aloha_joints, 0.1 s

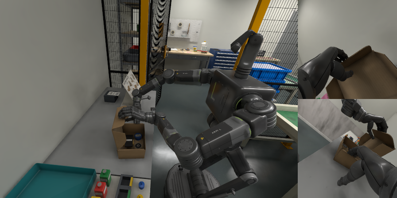R joints 80 27 -124 44 1 68 63, 534 -144 865, -3 40 -92, -7 91 40, 96, tips 15 -12 123, 21 104 124, 5 106 125, -13 107 122, -28 104 102. L joints 64 20 -92 91 -36 -81 101, 615 35 1028, 88 7 -47, -47 -3 -88, 36, tips 14 -21 124, 20 -73 124, 4 -70 125, -12 -67 121, -28 -71 109. Torso joints 345. Base. Camera 467 670 1523, 0 -87 -49, -100 -2 5
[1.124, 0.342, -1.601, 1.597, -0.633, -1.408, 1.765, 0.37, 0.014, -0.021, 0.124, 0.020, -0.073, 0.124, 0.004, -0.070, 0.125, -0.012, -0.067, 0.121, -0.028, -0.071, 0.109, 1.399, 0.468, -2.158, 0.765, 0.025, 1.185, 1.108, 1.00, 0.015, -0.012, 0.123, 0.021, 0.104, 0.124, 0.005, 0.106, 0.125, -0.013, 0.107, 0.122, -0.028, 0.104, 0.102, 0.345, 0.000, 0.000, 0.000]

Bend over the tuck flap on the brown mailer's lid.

[1.160, 0.358, -1.534, 1.653, -0.418, -1.383, 1.649, 0.70, 0.015, -0.003, 0.124, 0.021, -0.091, 0.124, 0.004, -0.087, 0.125, -0.012, -0.089, 0.121, -0.028, -0.088, 0.109, 1.396, 0.459, -2.173, 0.762, 0.010, 1.169, 1.116, 0.89, 0.015, -0.012, 0.123, 0.021, 0.092, 0.127, 0.004, 0.100, 0.126, -0.013, 0.107, 0.122, -0.028, 0.104, 0.103, 0.345, 0.000, 0.000, 0.000]
